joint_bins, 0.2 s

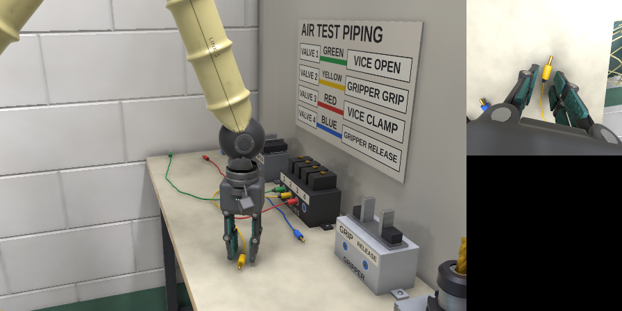R joints 144 7 -18 125 15 -19 107, 571 -395 28, 0 0 -100, -65 76 0, 30. Torso joints 620. Base. Camera 96 -991 479, 57 76 -32, 79 -61 -1

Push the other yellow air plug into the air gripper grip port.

125 129 129 127 128 130 127 69 128 128 128 128
